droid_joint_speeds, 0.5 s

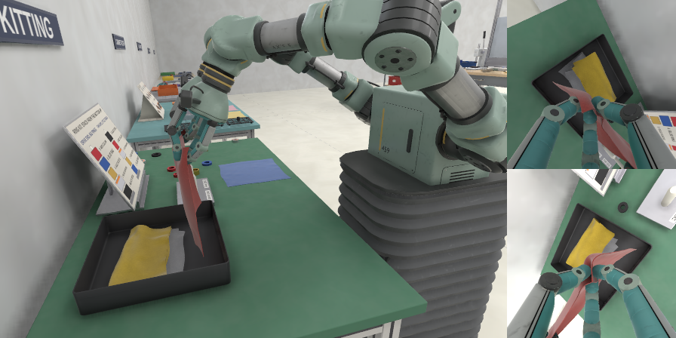R joints 127 11 -119 69 -95 80 30, 668 -66 287, 50 0 -86, -86 -1 -50, 2, tips 0 -10 148, 8 5 149, -7 5 149. L joints 129 14 -121 72 -94 78 30, 667 98 287, 50 1 -87, 87 1 50, 0, tips 0 8 147, 6 -5 148, -4 -5 148. Torso joints 315. Base. Camera 645 701 481, -18 -91 -37, -98 21 -5

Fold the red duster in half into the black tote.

[-0.05, 0.00, -0.01, -0.01, -0.03, -0.06, 0.05, 0.87, 0.000, 0.000, 0.000, 0.000, 0.000, 0.000, 0.000, 0.000, 0.000, -0.05, 0.00, -0.01, -0.01, -0.03, -0.06, 0.03, 0.88, 0.000, 0.000, 0.000, 0.000, 0.000, 0.000, 0.000, 0.000, 0.000, 0.000, 0.000, 0.000, 0.000]
